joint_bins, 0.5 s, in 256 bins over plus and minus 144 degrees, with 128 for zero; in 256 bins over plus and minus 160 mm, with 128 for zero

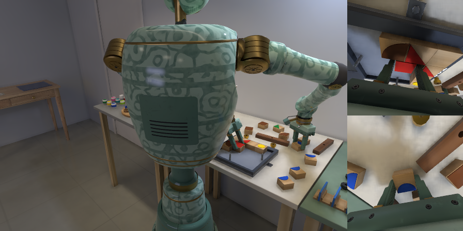R joints 53 70 -92 76 100 -57 83, 359 -519 25, 0 0 -100, 86 51 0, 43. L joints 44 -15 -85 59 81 -72 -33, 274 -224 43, -21 -42 -88, 85 -53 4, 49. Torso joints 452. Base. Camera -774 -186 628, 89 25 -38, 25 -97 -4

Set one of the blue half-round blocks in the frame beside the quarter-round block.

131 132 129 134 129 123 131 77 127 130 126 134 116 136 129 115 128 128 128 128
